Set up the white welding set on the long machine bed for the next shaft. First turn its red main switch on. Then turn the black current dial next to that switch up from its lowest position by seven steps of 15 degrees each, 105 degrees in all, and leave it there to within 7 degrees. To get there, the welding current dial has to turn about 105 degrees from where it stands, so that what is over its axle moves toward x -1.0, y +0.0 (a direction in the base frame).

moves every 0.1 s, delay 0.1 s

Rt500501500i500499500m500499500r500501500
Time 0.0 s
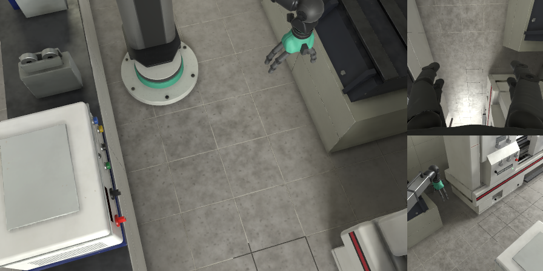C568 R578767424500600500596500528126t518426647i518574647m482574647r482426647e560706441

R498500496499501500500t500509500i500491500m500491500r500509500
R494500489498502501500t500512500i500488500m500488500r500512500
R487500479495504503500t500511500i500489500m500489500r500511500
R481499469493506504500t500507499i500490499m500490499r500510499
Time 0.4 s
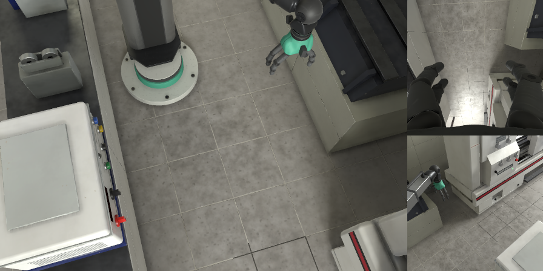C568 R576767420499600498597502526111t518437647i518563647m482563647r482437647e560706440

R475498459490508505500t500506500i500489500m500489500r500511500
R469496450488509507500t500505500i500489500m500489500r500511500
R464494446487510508500t500506500i500488500m500488500r500512500
R463493445487511508500t500507500i500489500m500489500r500511500
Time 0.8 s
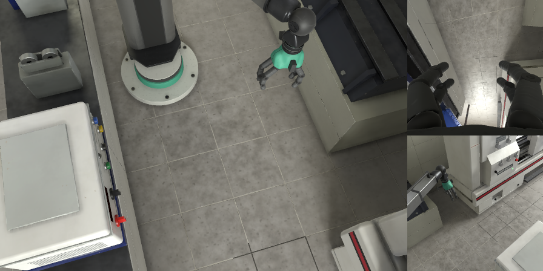C568 R564766401489598483598513512090t518444647i518550647m482550647r482450647e555706431

R463491447486510507500t500508500i500489500m500489500r500511500
R462489449486510508500t500509500i500488500m500488500r500512500
R461487451486511508500t500509500i500488500m500488500r500512500
R461486451486511508500t500509500i500488500m500488500r500512500
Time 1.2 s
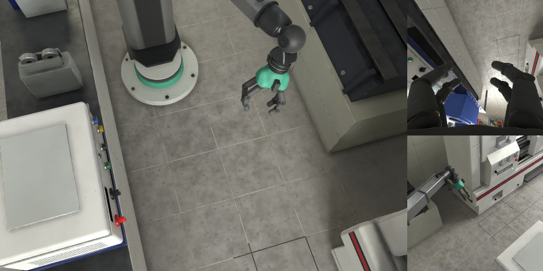C568 R545761374472590465596526490063t518456647i518535647m482535647r482465647e547706415

R461484453486510508500t500511500i500488500m500488500r500512500
R461483454486510508500t500512500i500493500m500493500r500507500
R461482457486511507500t500512500i500494500m500494500r500506500
R461480458486511507500t500512500i500496500m500496500r500504500
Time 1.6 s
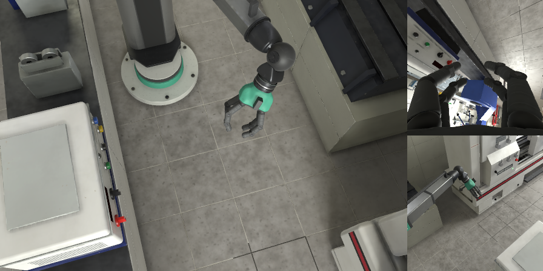C568 R527753353457578454590532469038t518470647i518524647m482524647r482476647e540706403

R461479460486510508500t500505499i500490498m500490498r500510498
R461478462487510508500t500515494i500475490m500475490r500525490
R461477464487511508500t500505499i500494498m500494498r500506498
R462476466486511508500t500500501i500508502m500508502r500492502
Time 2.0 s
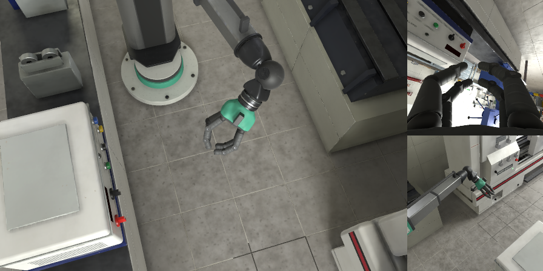C568 R511745338443564449581533451009t518483644i518508642m482508642r482492642e535706393

R463476468486510508500t500495503m500514505r500486505
R463475470487510508500i500509503
R463475472487511508500
R465475473486511507500
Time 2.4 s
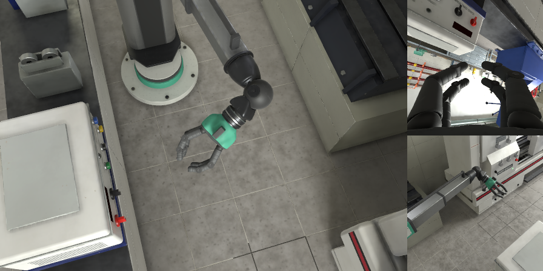C568 R492733322426544449566529430025t518479646i518520647m482520647r482480647e527706377

R466474475486510508500
R467474477487510508500
R468474480487511508500
R469474481487511508500
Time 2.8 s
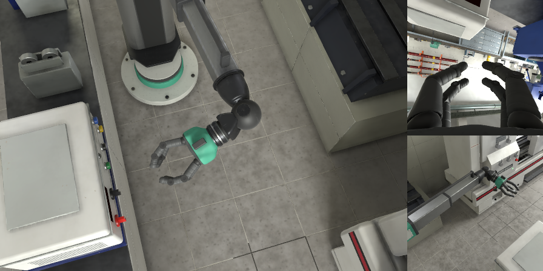C568 R477721312415525454551520416026t518479646i518521647m482521647r482479647e521706363

R470475483487510508500
R471475484486510507500
R475477487487510507500
R480481489490508506500
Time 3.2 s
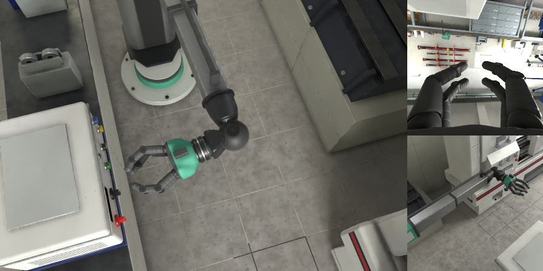C568 R465711306407508465535506407026t518479646i518521647m482521647r482479647e514706351

R486486493493506505500
R490490496495504503500
R494494497497502502500
hold
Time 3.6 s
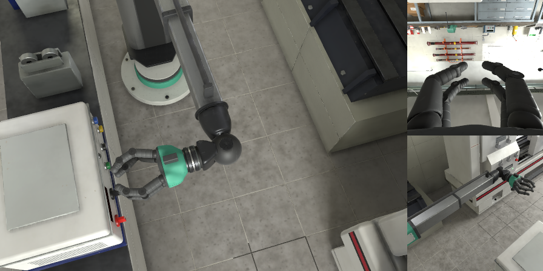C568 R460706303404501471529500404026t518479646i518521647m482521647r482479647e511706345

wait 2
R500501500
R500504500e500504500
R500508500e500508500
R500511500e500511500
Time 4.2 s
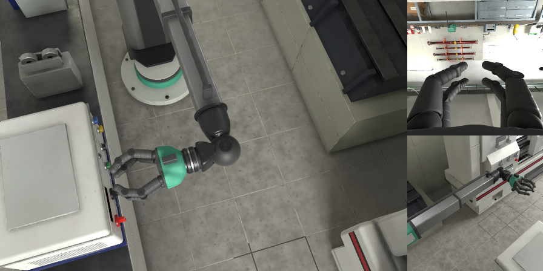C568 R460707303404500471529500404026t518479646i518521647m482521647r482479647e511707345

R500514500e500514500
R500518500e500518499
R500521500e500520499
R500524500e500521499
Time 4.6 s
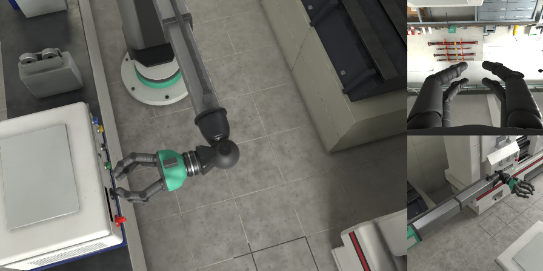C568 R460715303404500471529500404026t518479646i518521647m482521647r482479647e511715345

R500527500e500521499
R500527500e500522499
R500525500e500522499
R500525500e500522499
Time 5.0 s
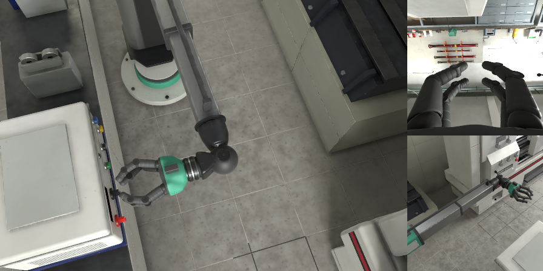C568 R460725303404502471529500404026t518479646i518521647m482521647r482479647e511722345

R500525500e500522499
R500525500e500522499
R500524500e500522499
R500524500e500522499
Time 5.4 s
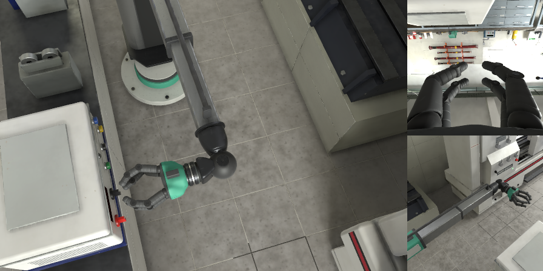C568 R460736303404502471529500404026t518479646i518521647m482521647r482479647e511735345

R500524500e501522499
R500524500e501522499
R500524500e501522499
R500525500e501522499
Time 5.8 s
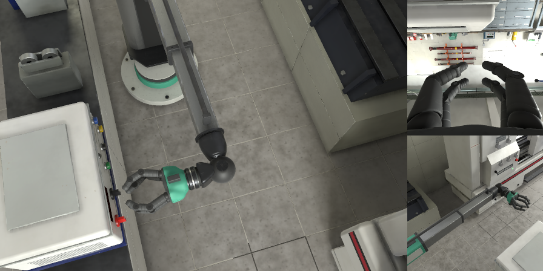C568 R460745303404502471529500404026t518479646i518521647m482521647r482479647e511742345

R500525500e500522499
R500525500e500522499
R500523500e501522499
R500524500e501522499
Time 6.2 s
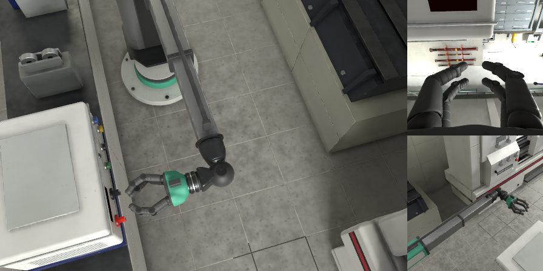C568 R460755303404502471529500404026t518479646i518521647m482521647r482479647e511752345

R500524500e501522499
R500524500e500522499
R500525500e500522499
R500525500e500522499
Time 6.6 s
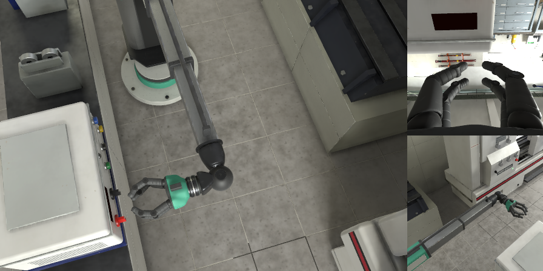C568 R460766303404502471529500404026t518479646i518521647m482521647r482479647e511765345

R500524500e501522499
R500524500e500522499
R500524500e501522499
R500524500e500522499
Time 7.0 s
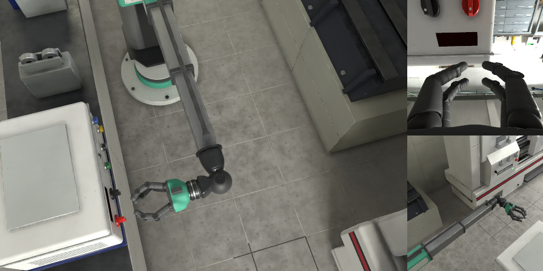C568 R460776303404502471529500404026t518479646i518521647m482521647r482479647e511775345

R500524500e501522499
R500525500e500522499
R500525500e500522499
R500524500e501522499
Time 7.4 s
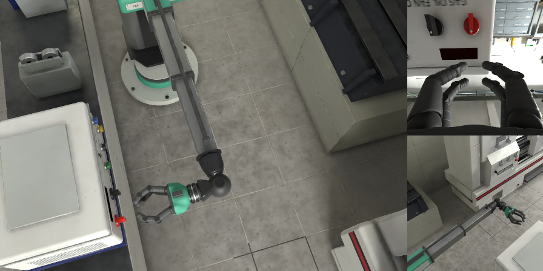C568 R460785303404502471529500404026t518479646i518521647m482521647r482479647e511782345

R500522500e501522499
R500519500e501522499
R500515500e501518499
R500511500e501511499
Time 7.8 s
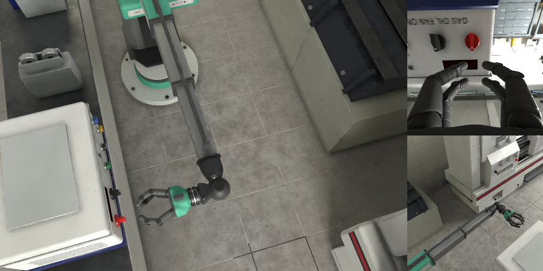C568 R460793303404500471529500404026t518479646i518521647m482521647r482479647e511792345

R500506500e501506499
R500503500
hold
hold
hold
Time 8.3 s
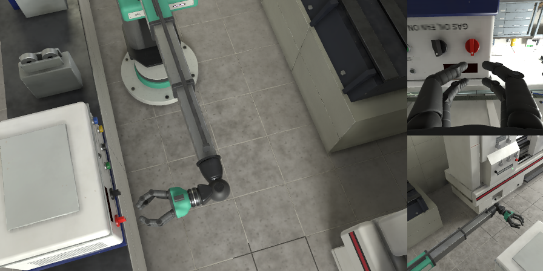C568 R460796303404500471529500404026t518479646i518521647m482521647r482479647e511796345

R500502500
R500508500e500508499
R500515500e500516499
R500520500e501520499
R500520500e501520499
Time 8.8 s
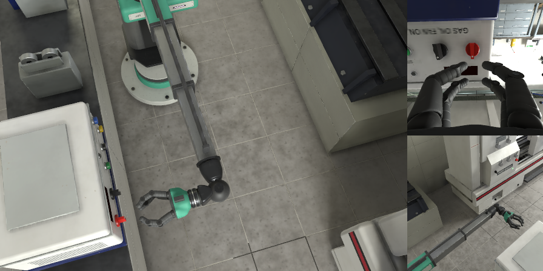C568 R460800303404500471529500404026t518479646i518521647m482521647r482479647e511801345

R500514500e501514499
R500506500
hold
hold
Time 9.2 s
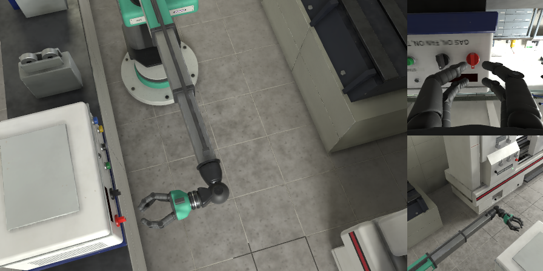C568 R460805303404500471529500404026t518479646i518521647m482521647r482479647e511805345

hold
R490500499
R480500497
R473500496
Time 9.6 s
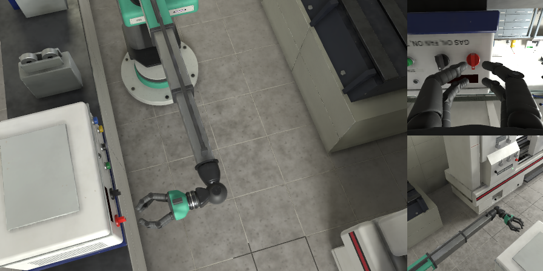C568 R455805303404500471529500404026t518479646i518521647m482521647r482479647e507805344

R472500495
R475500495
R482500495
R488500496
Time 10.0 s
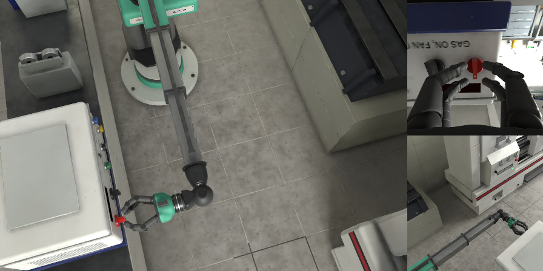C568 R446805301404500471529500404026t518479646i518521647m482521647r482479647e499805343

R493500498
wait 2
R500501500
hold
Rt500504500i500496500m500496500r500504500
R500502500500500499500i500495500m500495500r500505500
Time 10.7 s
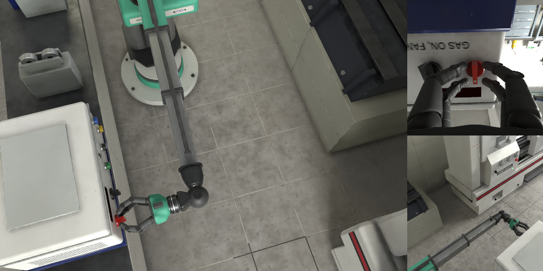C568 R443805300404500471529500404026t518479646i518521647m482521647r482479647e496805342

R500503500t500505500i500495500m500495500r500505500
R500502500t500504500i500495500m500495500r500505500
Rt500504500i500495500m500495500r500505500
Rt500504500i500495500m500495500r500505500
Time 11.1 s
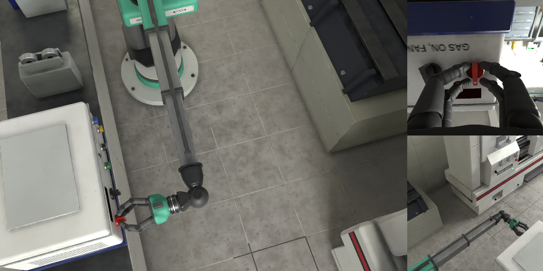C568 R443806300404502471529500404013t518485646i518515647m482515647r482485647e496805342

Rt500504500i500495500m500495500r500505500
Rt500504500i500494500m500495500r500505500
Rt500499500i500499500m500494500r500501500
R500501500t500506498i500490496m500491496r500509496
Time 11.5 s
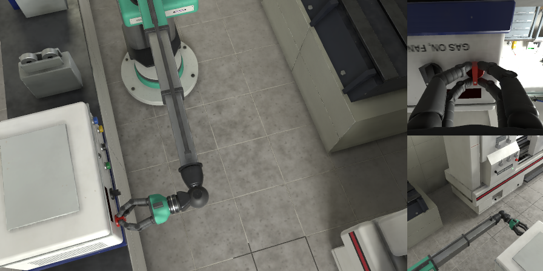C568 R443806300404502471529500404007t518488647i518511648m482511647r482489647e496805342

Rt500513494i500481490m500483491r500518491
Rt500518491i500475486m500476486r500526486
Rr500524487
Rm500477487
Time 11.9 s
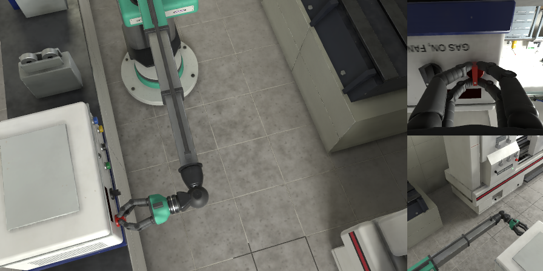C568 R443806300404501471529500404004t518490646i518510646m482509646r482491646e496805342

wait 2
R501500500494501498500
R501500500487501496500
R501500500478500493500
R501500500470500491500
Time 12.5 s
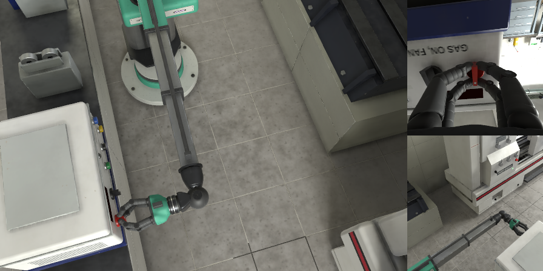C568 R443806300404501472528486405004t518490646i518510646m482509646r482491646e496805342

R501500500467500490500
R501500500466500489500
R501500500465501489500
R501501500464501490500
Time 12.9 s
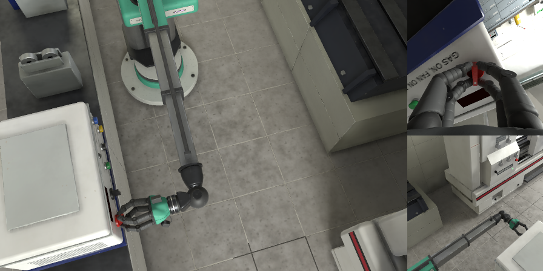C568 R443806300404502471521438425004t518490646i518510646m482509646r482491646e496805342

R501501500464501490500
R501500500465500490500
R501500500466500489500
R501500500468500490500
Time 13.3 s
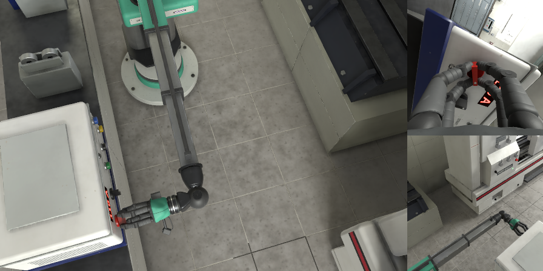C568 R443806300404501471509406468004t518490646i518510646m482509646r482491646e496805342

R501500500475501492500
R501500500483501495500
R501500500491500498500
hold
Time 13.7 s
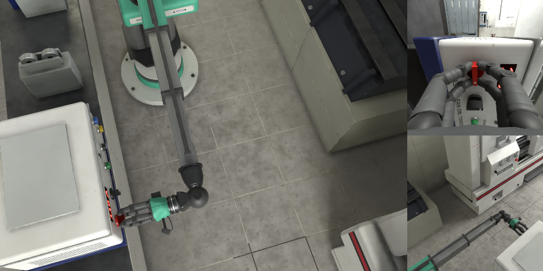C568 R443806300404502472498400501004t518490646i518509646m482509646r482491646e496805342

hold
Rt500512494i500482491m500482491r500518491
R502501500t500504499i500494498m500494498r500506498
R503501500t500499500i500501500m500501500r500499500
R504500501t500498500i500502500m500502500r500498500
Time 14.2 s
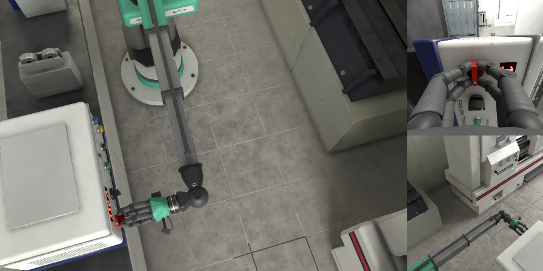C568 R443806300404501471498400502006t518489647i518510647m482510647r482490647e496805342

R506500501t500497499i500502499m500502499r500497499
R508500502t500496499i500503499m500503499r500496499
R513500504t500492500i500509500m500509500r500491500
R517500506502500500500
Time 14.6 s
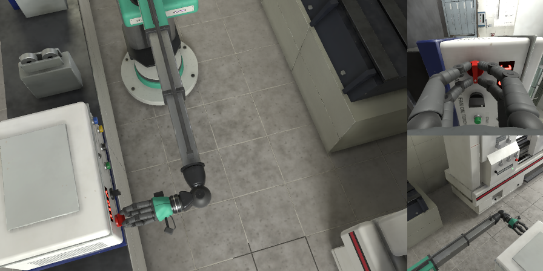C568 R446806301404501471498400502013t518484646i518514646m482513646r482487646e500805343

R516500509508500502500t500496501
R513500513516500504500
R507499518529500508500
R501499522541499512500
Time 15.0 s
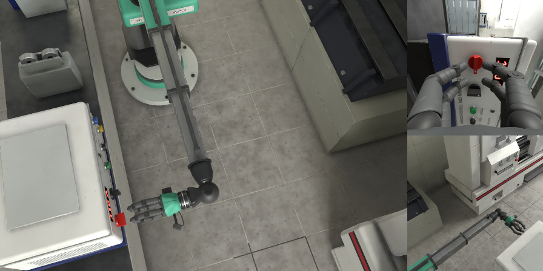C568 R453806306404501472504401483026t518479647i518521647m482521647r482480646e504805348

R496500525550499514500
R493500527554499515500
R490500526554500515500
R488500523550500514500
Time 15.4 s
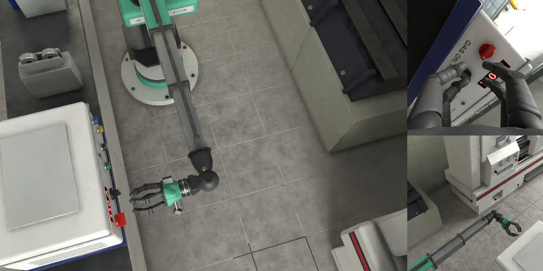C568 R451806315404501471521434428026t518479647i518521647m482521647r482480646e503805357

R486500516540500511500
R484499510529499508500
R483500504518500505500
R483500500508500502500
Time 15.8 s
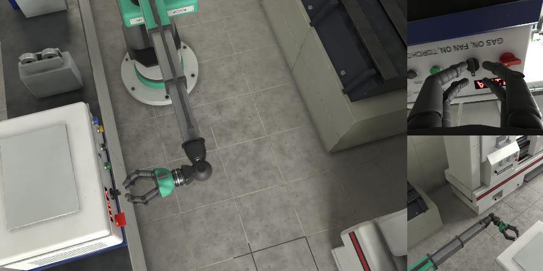C568 R444806323404502471529495404026t518479647i518521647m482521647r482479646e495805365

R485501496503500501500
R487500497
R491500497
R494500498t500505500i500496500m500495500r500504500
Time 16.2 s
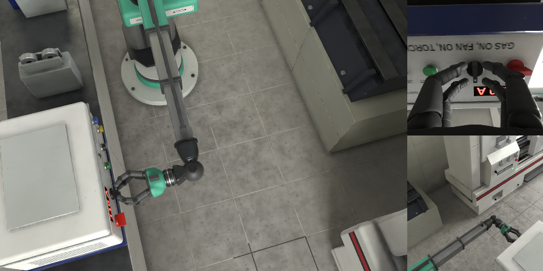C568 R438806322404502472529500404026t518479647i518521647m482521647r482479646e491805364

Ri500495500r500505500
Rt500506500i500495500m500495500
R500500500t500506500i500495500m500494500r500505500
Rt500505500i500495500m500494500r500505500
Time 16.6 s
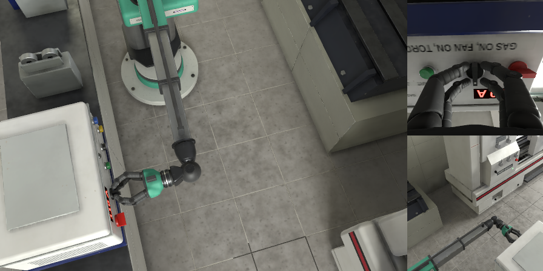C568 R437806322404502472528500404016t518485647i518516647m482516647r482484646e490805363

Rt500506500i500495500m500499500r500505500
Rt500501500i500495500r500505500
Ri500495500r500505500
Ri500499500r500505500
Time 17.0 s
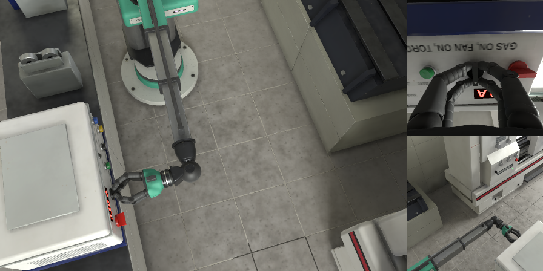C568 R437806322404502472528500404008t518488647i518512647m482514647r482489647e490805363

Rt500509497i500491496m500490497r500508497
Rt500515494i500482491m500481492r500517492
Rt500519490i500474486m500475487r500524486
Rt500518491m500478489
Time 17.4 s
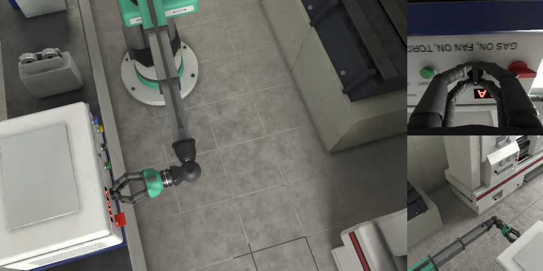C568 R436806322404502472528500404004t518490647i518511647m482510646r482491646e490805363

Rm500479489
Rr500522488
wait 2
R501500500494500499500
R501500500487500497500
R500500499478500494500
R500500499471500492500
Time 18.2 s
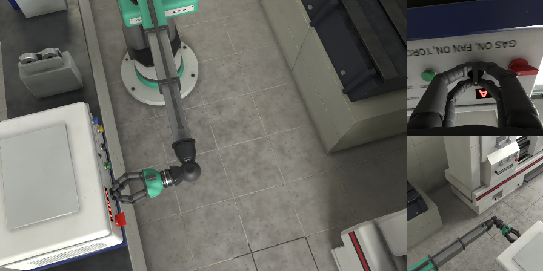C568 R436806322404502472528491405004t518491646i518510647m482510646r482491646e489805364

R501500500467501491500
R501500500465501490500
R500500499465500490500
R500500500465500490500
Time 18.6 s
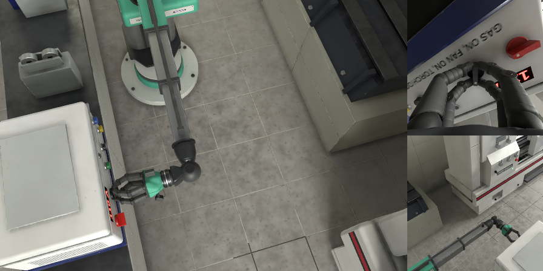C568 R436806322404502472521438424004t518491646i518510646m482510646r482491646e489805364

R501500500465501490500
R501500500465501490500
R500500500465501490500
R500500500466501491500
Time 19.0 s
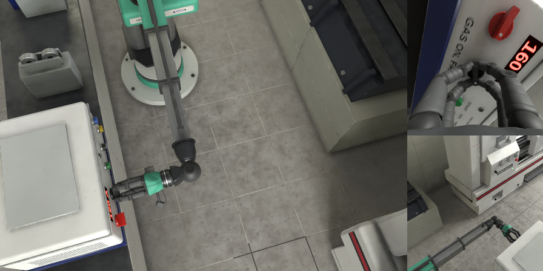C568 R436806322404502472510409460004t518490647i518510646m482510646r482491646e489805363

R500500500466501491500
R500500500467500491500
R500500500475500493500
R500500500484501496500
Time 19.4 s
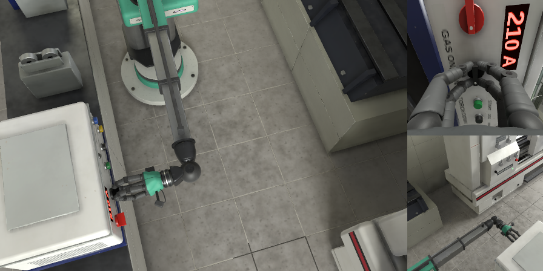C568 R436806322404502471495401510004t518490646i518510646m482510646r482491646e489805364

R500500500492501498500
hold
R500500500499500500500
hold
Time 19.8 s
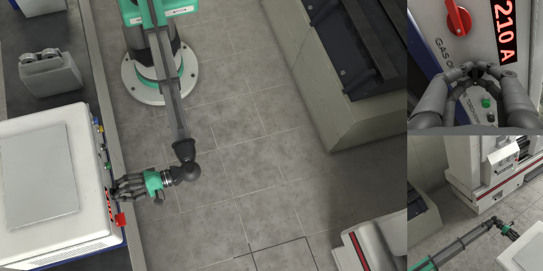C568 R436806322404502471491403525004t518490646i518510646m482510646r482491646e489805364

hold
R501500500t500513494i500481491m500484493r500517491
R502500500t500504498i500493497m500494498r500506497
Rt500499500i500501500m500501500r500499500
R503500501t500498500i500502500m500502500r500498500
R507500502t500498500i500503500m500503500r500498500
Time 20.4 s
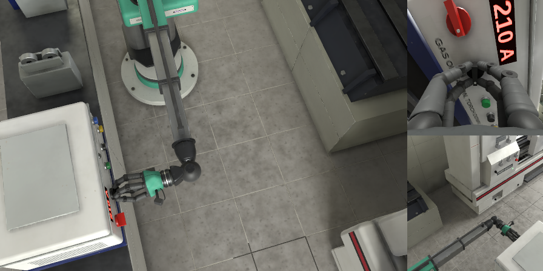C568 R437806322404502471491404525008t518488647i518512647m482511646r482489647e490805364

R511500503t500497500i500504500m500504500r500497500
R518500505t500488499i500511500m500512500r500488500
R525501508t500485500i500514500m500515501r500485500
R531501509t500489500
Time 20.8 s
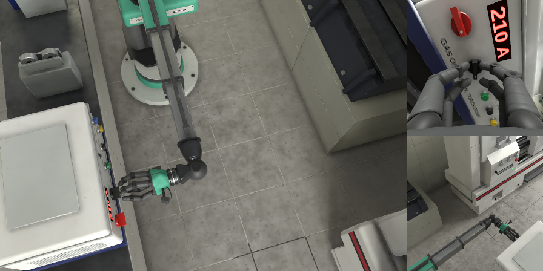C568 R445806324404502471491404525028t518477647i518521647m482521646r482479647e497805366

R534500510r500493500
R533500510i500503500
R529500509
R522500506
